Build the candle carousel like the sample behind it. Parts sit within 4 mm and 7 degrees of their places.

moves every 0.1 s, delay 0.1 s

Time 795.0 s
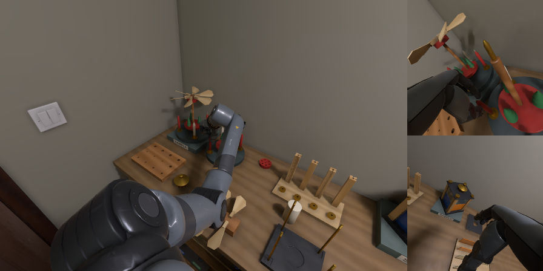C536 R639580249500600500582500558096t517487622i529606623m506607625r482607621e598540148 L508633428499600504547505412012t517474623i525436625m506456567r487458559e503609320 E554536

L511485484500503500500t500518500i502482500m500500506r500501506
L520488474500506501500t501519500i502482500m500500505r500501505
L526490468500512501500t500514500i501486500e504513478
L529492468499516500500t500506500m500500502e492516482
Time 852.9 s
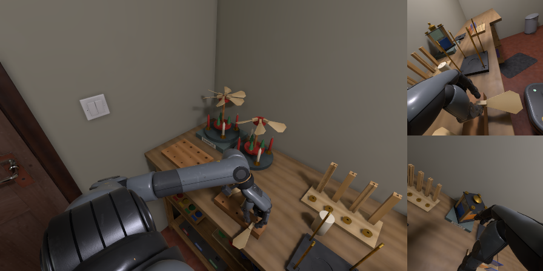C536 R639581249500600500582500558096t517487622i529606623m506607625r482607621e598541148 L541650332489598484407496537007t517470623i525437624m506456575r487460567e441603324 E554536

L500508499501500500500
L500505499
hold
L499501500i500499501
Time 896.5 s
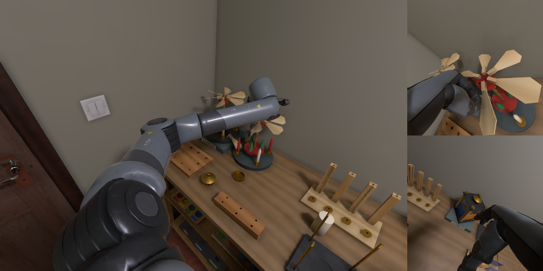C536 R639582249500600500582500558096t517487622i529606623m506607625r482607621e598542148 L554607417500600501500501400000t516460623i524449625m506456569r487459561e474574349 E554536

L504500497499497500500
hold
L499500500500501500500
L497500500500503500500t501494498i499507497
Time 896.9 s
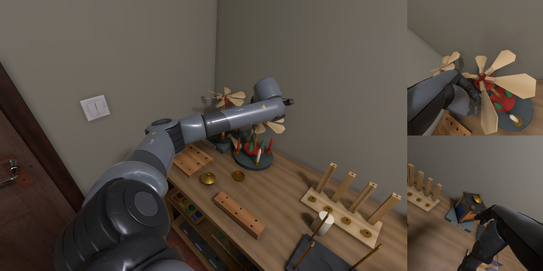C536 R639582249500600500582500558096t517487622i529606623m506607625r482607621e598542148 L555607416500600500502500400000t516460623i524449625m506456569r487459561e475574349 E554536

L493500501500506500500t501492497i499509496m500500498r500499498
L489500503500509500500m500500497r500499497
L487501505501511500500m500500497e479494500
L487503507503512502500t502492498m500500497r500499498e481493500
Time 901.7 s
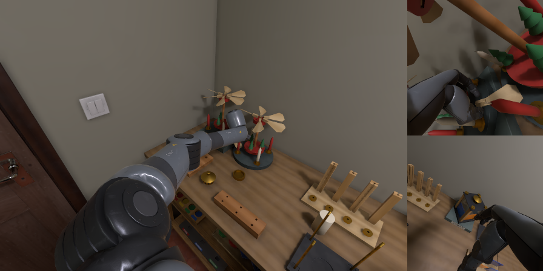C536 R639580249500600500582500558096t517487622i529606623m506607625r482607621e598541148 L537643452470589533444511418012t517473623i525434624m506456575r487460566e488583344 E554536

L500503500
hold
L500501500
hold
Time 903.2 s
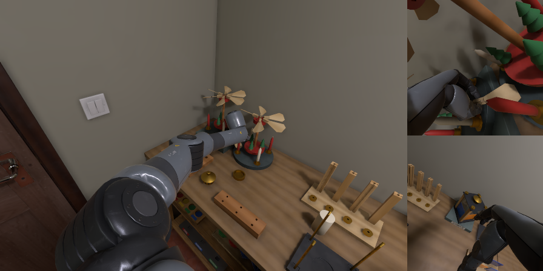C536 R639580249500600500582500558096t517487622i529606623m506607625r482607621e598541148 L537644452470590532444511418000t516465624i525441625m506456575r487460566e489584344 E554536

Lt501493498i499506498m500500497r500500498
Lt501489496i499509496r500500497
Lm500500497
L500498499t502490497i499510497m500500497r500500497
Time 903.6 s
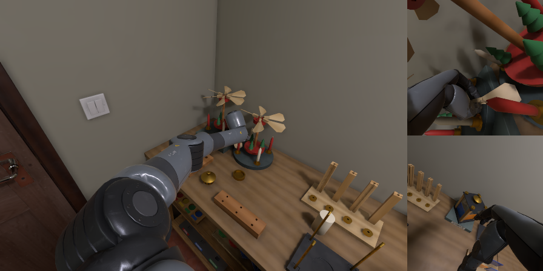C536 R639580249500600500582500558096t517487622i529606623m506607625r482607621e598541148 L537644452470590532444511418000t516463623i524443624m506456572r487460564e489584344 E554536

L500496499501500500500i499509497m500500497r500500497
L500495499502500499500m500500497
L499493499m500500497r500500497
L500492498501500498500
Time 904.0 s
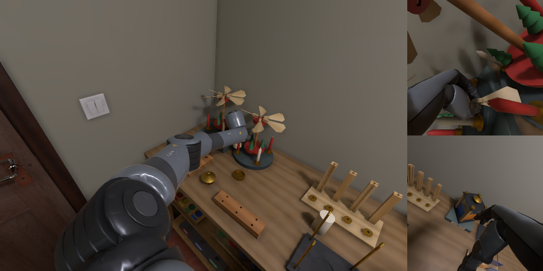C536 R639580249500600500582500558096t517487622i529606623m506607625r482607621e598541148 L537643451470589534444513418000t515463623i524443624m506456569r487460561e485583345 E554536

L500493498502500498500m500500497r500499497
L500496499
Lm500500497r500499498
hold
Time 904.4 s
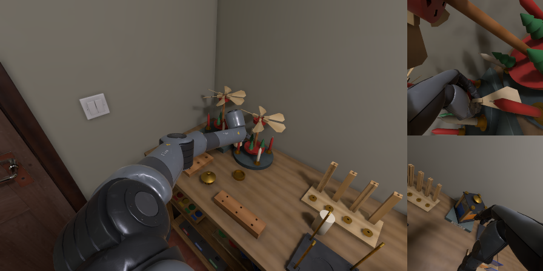C536 R639580249500600500582500558096t517487622i529606623m506607625r482607621e598541148 L537640451472589536444515418000t515463623i524443624m506456565r487459558e482583345 E554536

hold
L500498500502501500500t504490497m500499499r500499499
L500497499504502501500
L500495498507502502500e488499501
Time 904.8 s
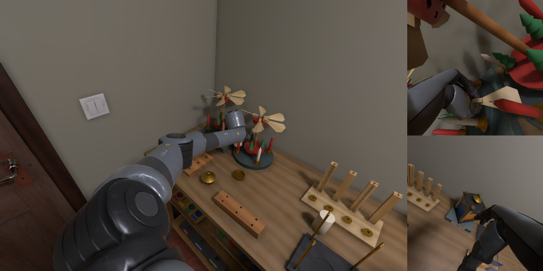C536 R639580249500600500582500558096t517487622i529606623m506607625r482607621e598541148 L537640451472588539443517420000t516463623i524443624m506455563r487458557e481584345 E554536

L501494496509503502500
L501493495512503503500
L501492493514503503500
L501491491515502503500
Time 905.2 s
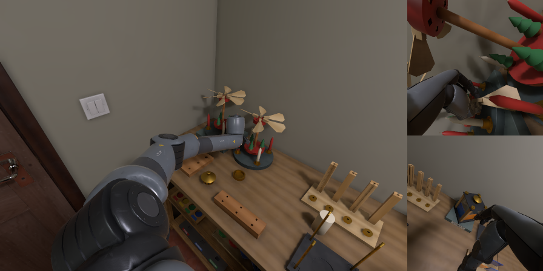C536 R639580249500600500582500558096t517487622i529606623m506607625r482607621e598541148 L538636449470578554439528426000t516463623i524443624m506455563r486458557e474584345 E554536

L500491490516500503500
L499491488516498503500
L498491486515496502500
L495491484514494502500
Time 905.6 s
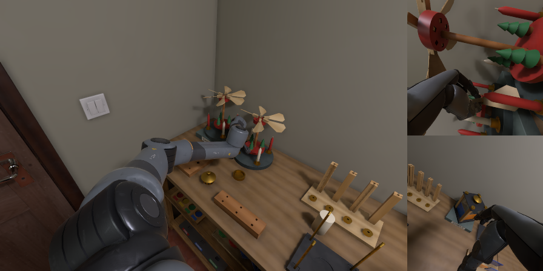C536 R639580249500600500582500558096t517487622i529606623m506607625r482607621e598541148 L538632445466562570439543433000t516463623i524443624m506455563r486458557e469587344 E554536

L490492483513492502500
L483494486507493500500
L477496490499494498500e480493500
L475497493492496496500
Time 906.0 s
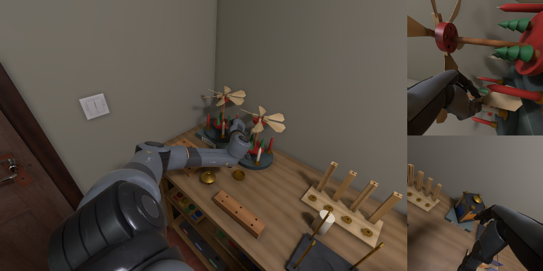C536 R639580249500600500582500558096t517487622i529606623m506607625r482607621e598541148 L530628439459555573446550432000t516463623i524443624m506455563r486458557e462587343 E554536

L478498494488498495500
L484498493486500494500
L492497491486500493500
L499496488486500491500
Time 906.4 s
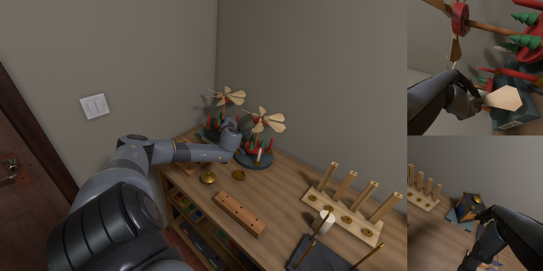C536 R639580249500600500582500558096t517487622i529606623m506607625r482607621e598541148 L524628435464572560451540423000t516463623i524443624m506455563r486458557e453581343 E554536

L505495486486501491500
L509493483487501491500
L511492482488500490500
L513492482488500489500e495490501
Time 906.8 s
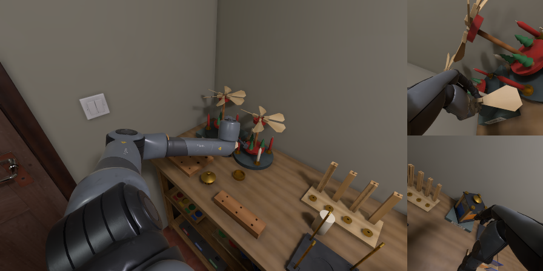C536 R639580249500600500582500558096t517487622i529606623m506607625r482607621e598541148 L527626428476586545456531416000t516463623i524443624m506455563r486458557e449578343 E554536

L515492482488500489500
L516491483488500489500
L516492484488500489500
L515492486488500489500
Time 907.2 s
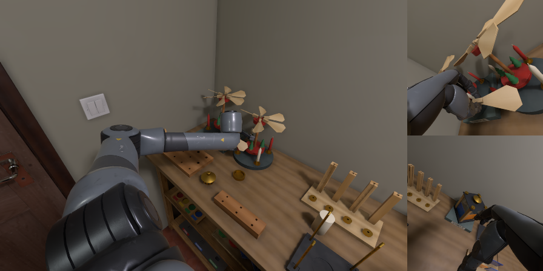C536 R639580249500600500582500558096t517487622i529606623m506607625r482607621e598541148 L535623420492596528460523411000t516463623i524443624m506455563r486458557e448575343 E554536

L514492487488500489500
L514492489488499489500
L513493491488499489500
L513493492488499489500
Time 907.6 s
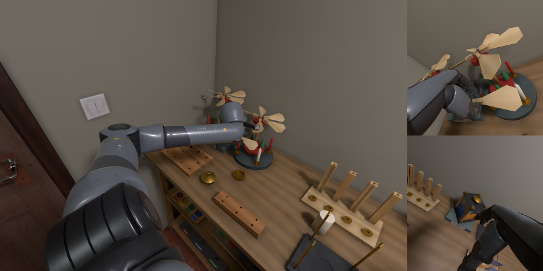C536 R639580249500600500582500558096t517487622i529606623m506607625r482607621e598541148 L541620414508599510464512408000t516463623i524443624m506455563r486458557e448575343 E554536

L513493491490499490500
L516493489496499496500
L518494486501500502500
L518497486502499503500
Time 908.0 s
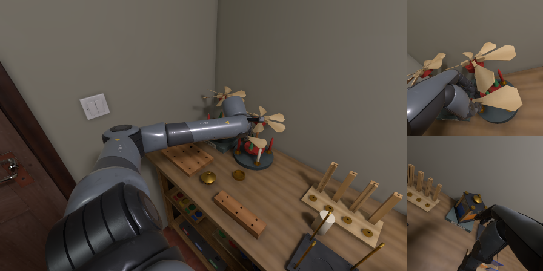C536 R639580249500600500582500558096t517487622i529606623m506607625r482607621e599541148 L549617409515599502466507406000t516463623i524443624m506455563r486458557e451576344 E554536

L517500488501498501500
L518500490501497500500
L520500491500496500500e517506503
L522500493500495500500e522505504
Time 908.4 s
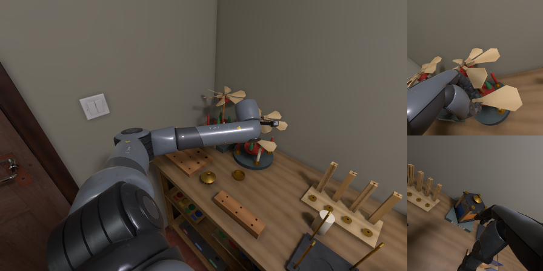C536 R639580249500600500582500558096t517487622i529606623m506607625r482607621e598541148 L557617404514599504470508405000t516463623i524443624m506455563r486458557e458579345 E554536

L525500495500495500500
L527500497500494500500
L527500501500494500500
L527500505501494500500
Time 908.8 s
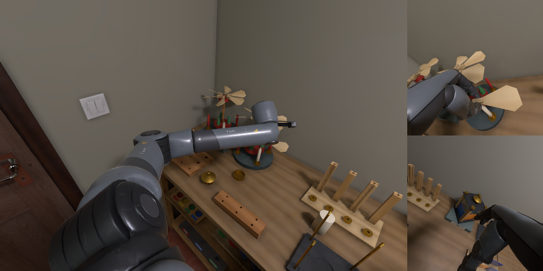C536 R639580249500600500582499558096t517487622i529606623m506607625r482607621e598541148 L566617403513599505477508403000t516463623i524443624m506455563r486458557e467581346 E554536

L526500509501493499500
L525500512500493499500
L523499514500493500500
L520499516501494500500
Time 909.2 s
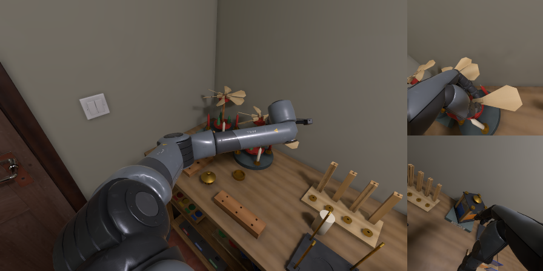C536 R639580249500600500582499558096t517487622i529606623m506607625r482607621e598541148 L578617407513599506487508401000t516463623i524443624m506455563r486458557e482583345 E554536

L517500518501494500500
L513500518500494500500
L510499518500495499500
L507499517501495499500
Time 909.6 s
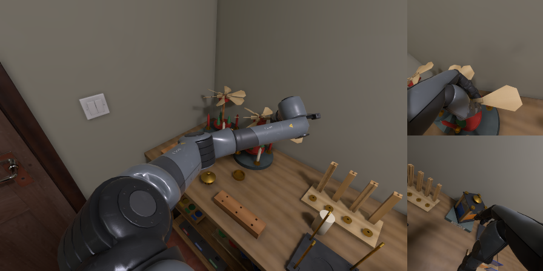C536 R639580249500600500582500558096t517487622i529606623m506607625r482607621e598541148 L585617416512599507497508400000t516463623i524443624m506455563r486458557e499580343 E554536

L505500515501496500500
L504499512501497500500
L502500508501498500500
L501500505500498500500
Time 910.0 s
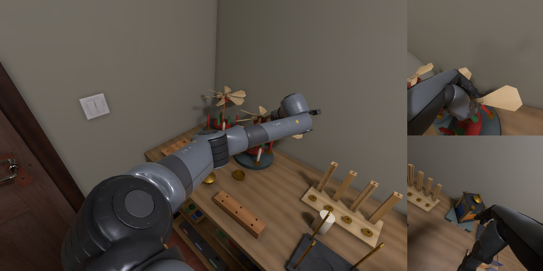C536 R639580249500600500582500558096t517487622i529606623m506607625r482607621e598541148 L587617421512599509502509400000t516463623i524443624m506455563r486458557e506577341 E554536

L500499502500499500500
L499497498500501500500
L496495495500504500500
L494488492500507500500
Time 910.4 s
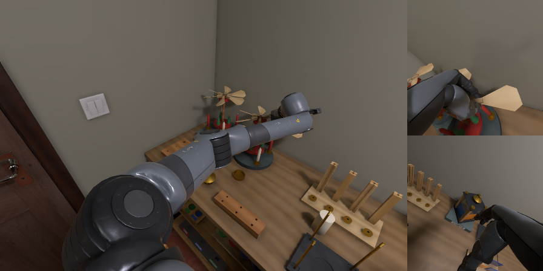C536 R639580249500600500582500558096t517487622i529606623m506607625r482607621e598541148 L586616421512599509500509400000t516463623i524443624m506455563r486458557e505577341 E554536

L491483490500508500500
L489478491500509500500e472495511
L487476494500509500500e473493510
L484474499500509500500
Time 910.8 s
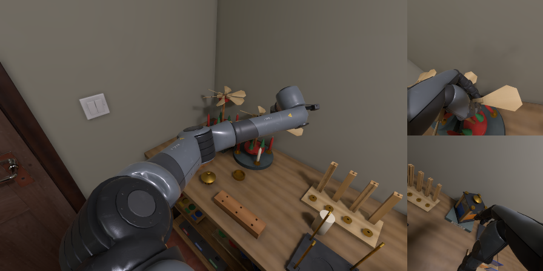C536 R639580249500600500582500558096t517487622i529606623m506607625r482607621e598541148 L582607417513599508487509401000t516463623i524443624m506455563r486458557e493576346 E554536

L482476503499509500500
L480479507499509500500
L479484509500508500500
L481490510500506500500
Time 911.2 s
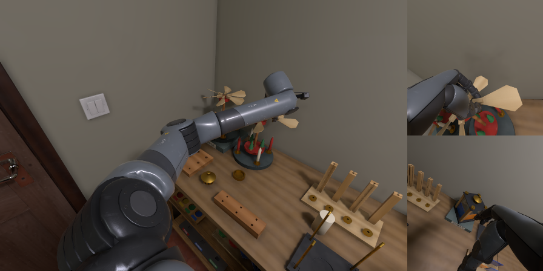C536 R639580249500600500582500558096t517487622i529606623m506607625r482607621e598541148 L574598420514599506474509404000t516463623i524443624m506455563r486458557e484573348 E554536

L485495511499504500500
L489498510498503499500
L491501509497503497500
L494501505
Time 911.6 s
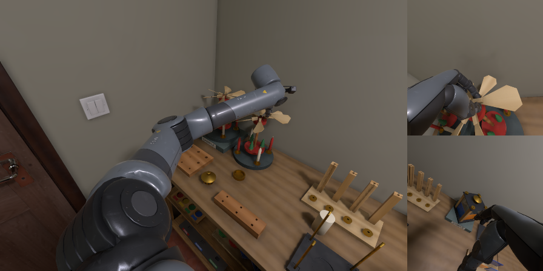C536 R639580249500600500582500558096t517487622i529606623m506607625r482607621e598541148 L569597423515599503470507405000t516463623i524443624m506455563r486458557e481572349 E554536

hold
hold
hold
hold
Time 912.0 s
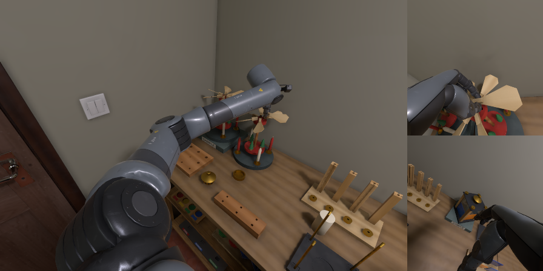C536 R639580249500600500582500558096t517487622i529606623m506607625r482607621e598541148 L568597424517599502469507405000t516463623i524443624m506455563r486458557e479572349 E554536

hold
L500502500500502500500
L500503499501504500500
L500504499501504500500
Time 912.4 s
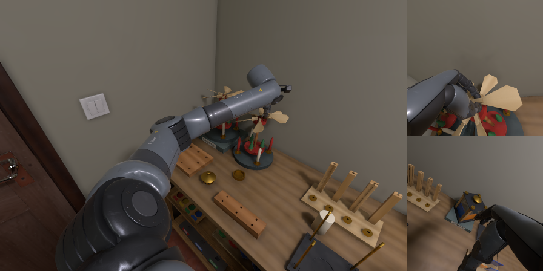C536 R639580249500600500582500558096t517487622i529606623m506607625r482607621e598541148 L568598424517599502466507406000t516463623i524443624m506455563r486458557e479572349 E554536

L500504499500504500500
L500504500500504500500
L499504500500503500500
L499504500500503500500
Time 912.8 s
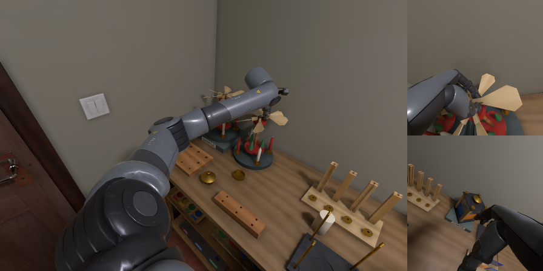C536 R639580249500600500582500558096t517487622i529606623m506607625r482607621e598541148 L568600424517599501461507408000t516463623i524443624m506455563r486458557e478573349 E554536

L500503500
hold
hold
hold
L500500500500500501500
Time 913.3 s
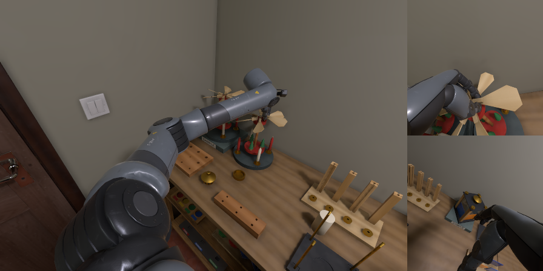C536 R639580249500600500582500558096t517487622i529606623m506607625r482607621e598541148 L568601424517599501459507409000t516463623i524443624m506455563r486458557e478573349 E554536

L499501500
L500502500
L500502500
L500502500
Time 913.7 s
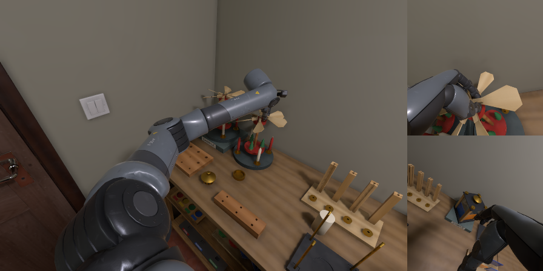C536 R639580249500600500582500558096t517487622i529606623m506607625r482607621e598541148 L568601424516599501459507409000t516463623i524443624m506455563r486458557e478573349 E554536

L500503500t504490497i499509496r500499500
hold
hold
hold
